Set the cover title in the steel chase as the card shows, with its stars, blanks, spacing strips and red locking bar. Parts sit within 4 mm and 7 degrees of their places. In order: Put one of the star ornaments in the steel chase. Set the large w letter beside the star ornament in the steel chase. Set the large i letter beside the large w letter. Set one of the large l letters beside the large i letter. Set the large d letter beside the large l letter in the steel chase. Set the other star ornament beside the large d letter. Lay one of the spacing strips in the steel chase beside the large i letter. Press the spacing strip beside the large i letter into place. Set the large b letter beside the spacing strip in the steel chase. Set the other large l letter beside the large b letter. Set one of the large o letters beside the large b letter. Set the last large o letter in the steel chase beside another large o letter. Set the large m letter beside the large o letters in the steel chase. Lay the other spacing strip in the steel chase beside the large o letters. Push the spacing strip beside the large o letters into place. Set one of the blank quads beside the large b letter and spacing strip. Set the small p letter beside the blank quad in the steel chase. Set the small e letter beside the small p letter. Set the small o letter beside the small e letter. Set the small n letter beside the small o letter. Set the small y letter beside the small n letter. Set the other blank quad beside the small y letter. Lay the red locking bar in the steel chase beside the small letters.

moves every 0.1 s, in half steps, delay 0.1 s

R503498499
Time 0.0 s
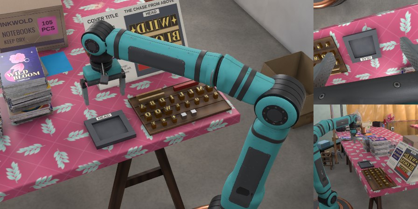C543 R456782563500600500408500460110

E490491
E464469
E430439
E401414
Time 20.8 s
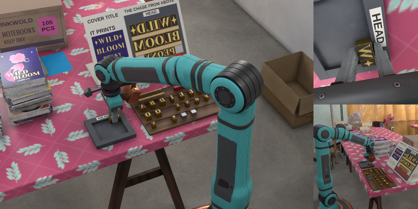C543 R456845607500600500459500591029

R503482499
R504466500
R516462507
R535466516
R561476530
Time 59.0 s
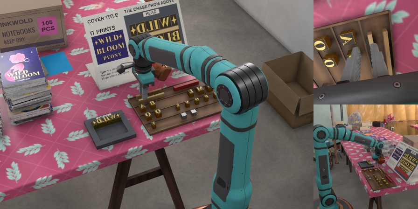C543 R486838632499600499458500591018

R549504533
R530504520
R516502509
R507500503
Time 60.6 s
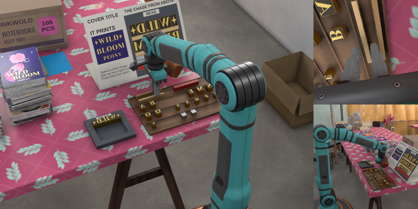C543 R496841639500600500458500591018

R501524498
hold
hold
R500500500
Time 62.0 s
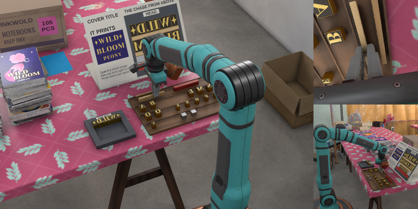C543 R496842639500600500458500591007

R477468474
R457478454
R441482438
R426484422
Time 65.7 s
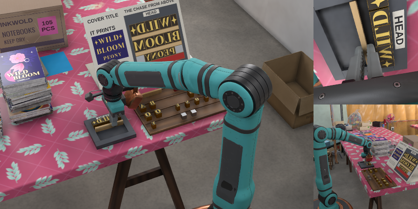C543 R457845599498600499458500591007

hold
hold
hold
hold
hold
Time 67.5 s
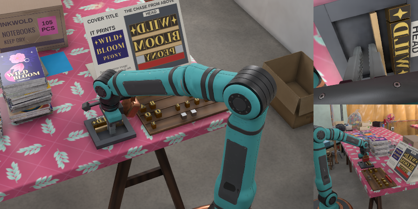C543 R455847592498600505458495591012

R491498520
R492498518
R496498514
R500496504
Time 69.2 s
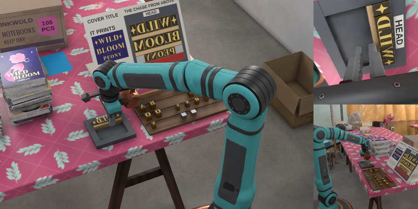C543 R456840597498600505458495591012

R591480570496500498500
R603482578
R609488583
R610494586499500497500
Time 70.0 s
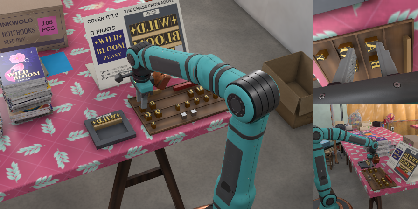C543 R485838620499600501458498591035

R548508535499500497500
R530506521
hold
R506500505
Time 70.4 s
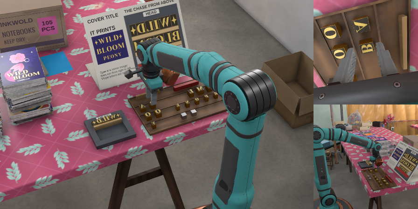C543 R492839626500600500458500591035

hold
hold
R501498498
hold
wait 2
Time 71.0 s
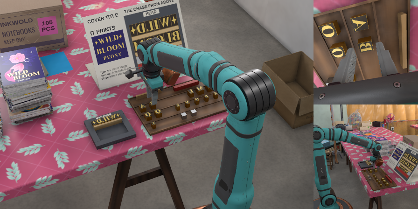C543 R492839626500600500458500591035

R501510498500502500500
R501520498
R501530498
R501532498
R501524498
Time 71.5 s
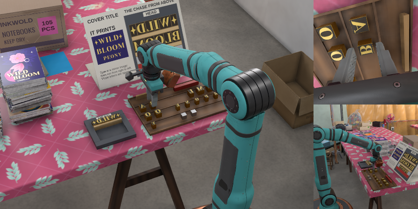C543 R492842626500600500459500591035

hold
R500504500
hold
R500500500500500500487
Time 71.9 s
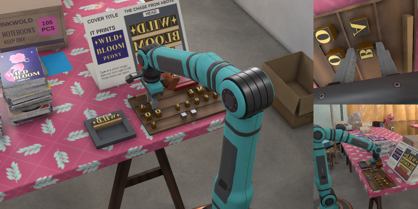C543 R492845626500600500459500591035

hold
R501498498
R501498498500500500495
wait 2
R501496498
R501486498
R501474498
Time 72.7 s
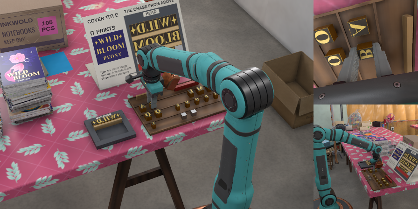C543 R492845626500600500459500591025

R501460498
R500452496
R489456486
R476464471
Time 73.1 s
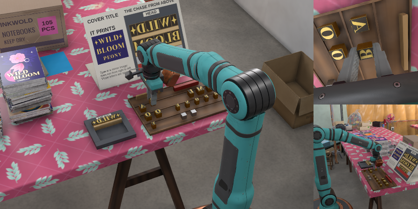C543 R492840626500600500459500591025

R452472450
R435478431
R418484415
R409490404
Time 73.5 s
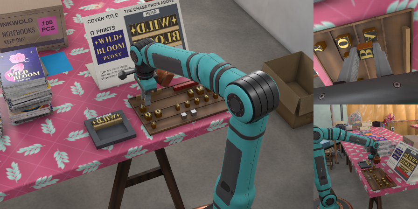C543 R485836619501600501459500591025

R406498403
R410504407
R424510420
R439512435
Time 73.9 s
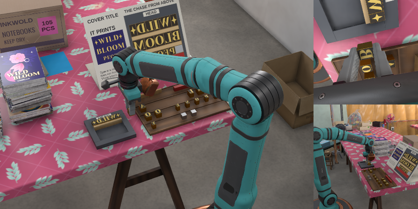C543 R471836605501600501459500591025

R459510455499498502500
R476508471
hold
R497502492
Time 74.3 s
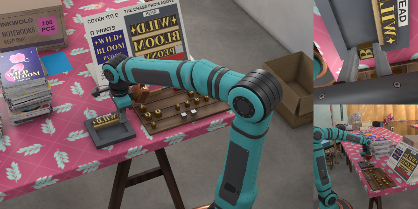C543 R464837598500600501458500591025

hold
hold
hold
R501510498
R501524498
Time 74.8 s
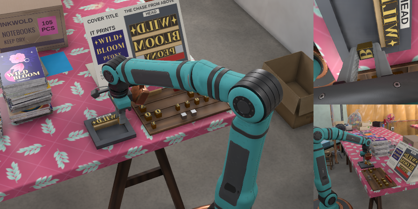C543 R464838597500600500458500591025

R503534499
R503536499
R504528500
R506520501
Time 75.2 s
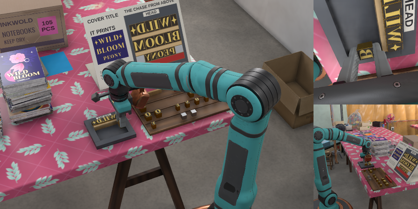C543 R464843597500600500458500591025

hold
R504504500500500500510
R503500499500500500504
hold
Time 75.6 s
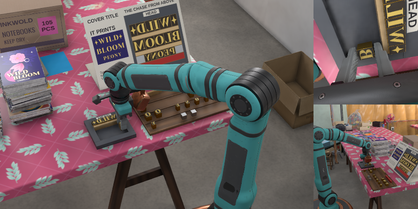C543 R464845597500600500458500591035

hold
hold
R500496500
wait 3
R503482499
R504468500
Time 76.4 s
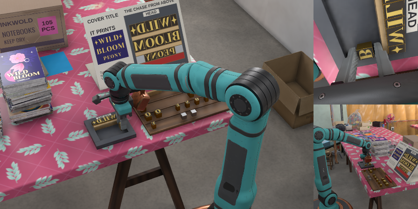C543 R464845597500600500458500591029

R516462508
R531470519
R554480536
R574484550500502500506
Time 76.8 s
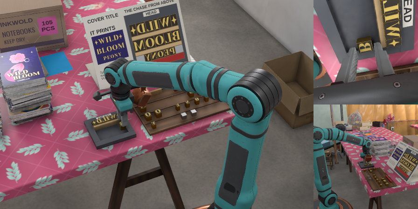C543 R466841598500600500458500591029

R592484562
R604484570
R611486575500500500500
R615488576
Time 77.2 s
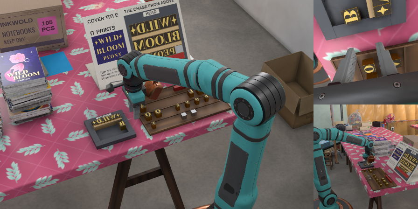C543 R478839607500600500459500591035

R617490577
R616492579
R614496578
R614498578
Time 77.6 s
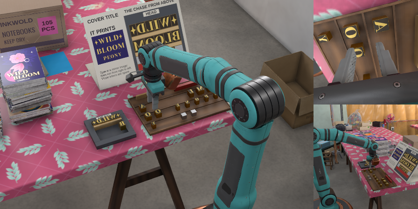C543 R495837619499600499458500591035

R614502578
R615502576
R611504575
R603506569
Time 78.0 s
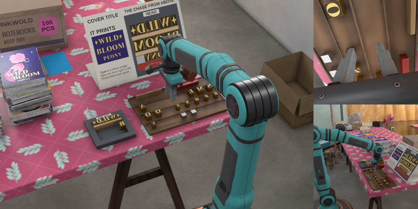C543 R512837631499600499458500591035

R587508559
R569508547
R549506533
R530502520
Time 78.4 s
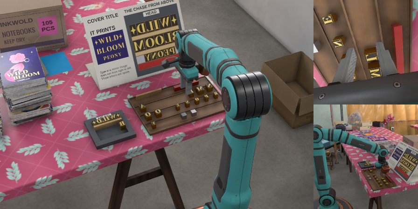C543 R527839641499600499459500591035

hold
hold
hold
hold
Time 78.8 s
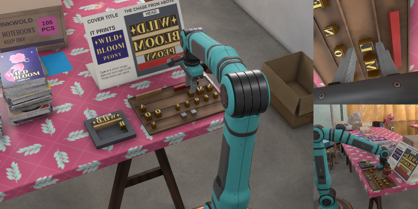C543 R530839644500600500458500591035

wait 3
R499500497
hold
hold
R499510497
R499520497
R499530497
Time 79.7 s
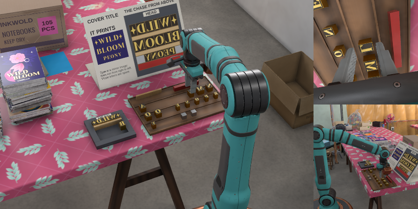C543 R530840643500600500458500591035

R499530497
R499524497
hold
hold
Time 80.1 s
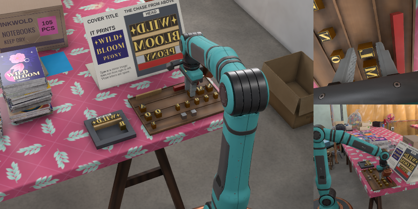C543 R530844643500600500458500591035

hold
R500498500500500500487
hold
hold
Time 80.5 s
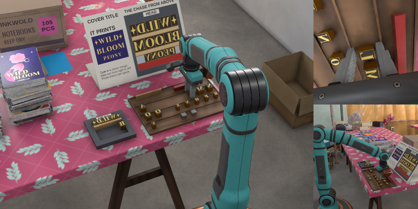C543 R530845643500600500458500591025

R501498498500500500495
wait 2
R501496498
R501486498
R501474498
R501460498
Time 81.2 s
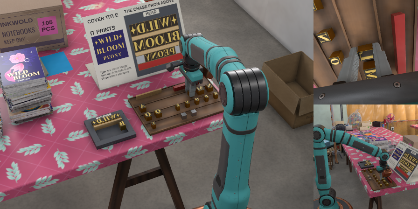C543 R530845643500600499458500591025

R497452497
R485458489
R469468477
R444478459
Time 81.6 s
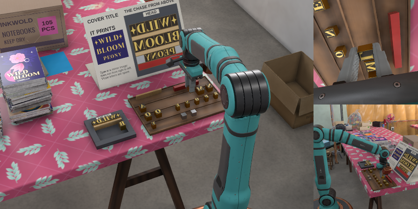C543 R529838643500600500459500591025

R420484444
R400484430
R388486423
R383488418
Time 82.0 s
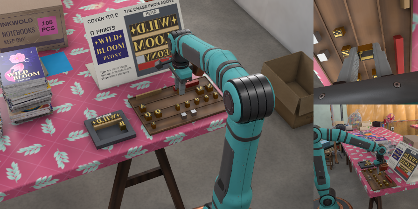C543 R517836635500600500458500591025

R380492417
R381494415
R379496414
R379498414
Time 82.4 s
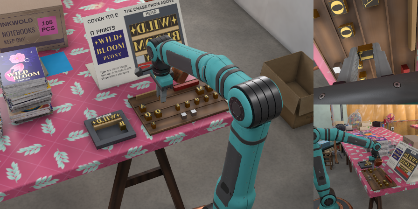C543 R499835622501600500459500591025

R378500416
R378502416
R380504417
R385508419
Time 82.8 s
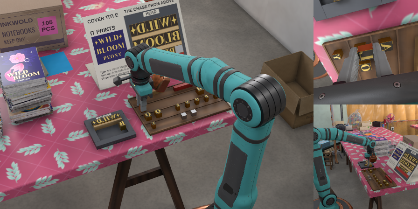C543 R481835610501600500459500591025

R392508424
R409510434
R427508447
R450506464
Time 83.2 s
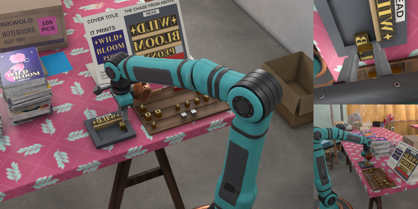C543 R464837599501600500458500591025

R469504477
hold
hold
hold
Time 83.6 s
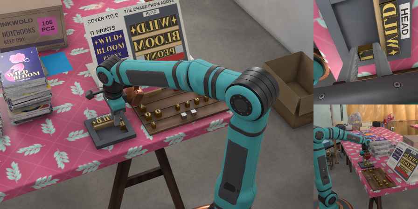C543 R459838595500600500458500591025

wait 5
R503496499
hold
hold
R503512499
R503526499
R503536499
R503536499
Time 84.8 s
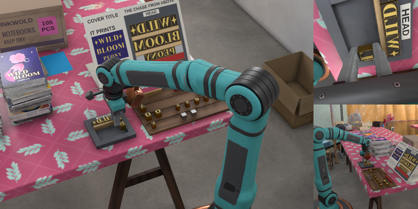C543 R459839595500600500458500591025

R504528500
R504520502502500501500
hold
R504504500500500500510
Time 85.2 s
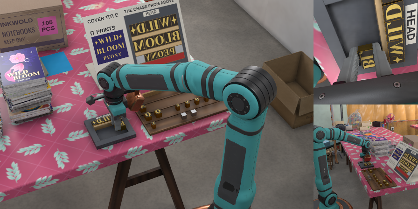C543 R459845595500600500458500591025

R503500499500500500504
hold
hold
hold
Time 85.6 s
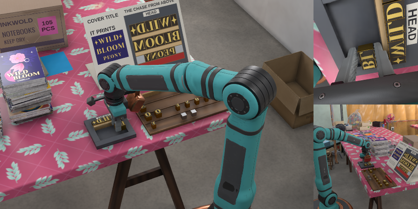C543 R460845595500600500458500591029

hold
R503480499
R504466500
R519458506
R536462517
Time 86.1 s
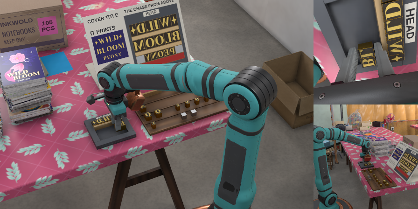C543 R460843595500600500458500591029

R567470532
R594474545500500500506
R612482553
R617490556
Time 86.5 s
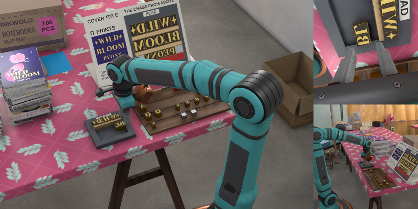C543 R469838600500600500458500591035

R607500551
R588506542
R561508530
R540506518
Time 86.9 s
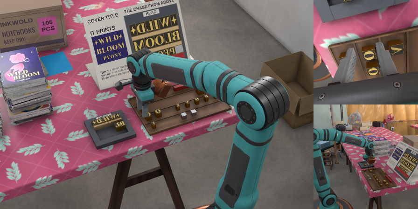C543 R485838608499600499459500591035

R520504509
hold
hold
hold
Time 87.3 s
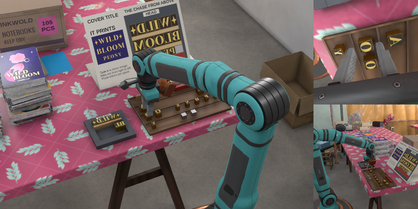C543 R489839610500600500458500591035

hold
R501510498
R501522498
R501532498
R501532498
R501522498
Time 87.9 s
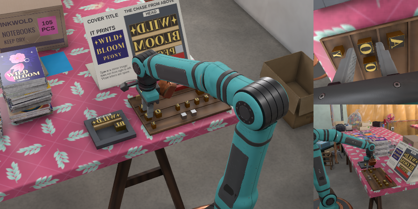C543 R489842610500600500458500591035

R501512498
hold
hold
hold
